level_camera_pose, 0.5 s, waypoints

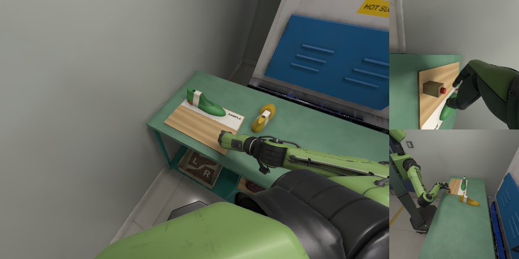R 145 535 324, 6 64 77, -100 5 4, 18, tips 15 23 125, 15 70 126, 6 43 74, -10 40 66. Base. Camera 626, 0 83 56, 100 0 0
R536634331506564577400505504018t500500500i500500500m500500500r500500500 B500500500

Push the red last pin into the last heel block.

R537639331502557582400501501018
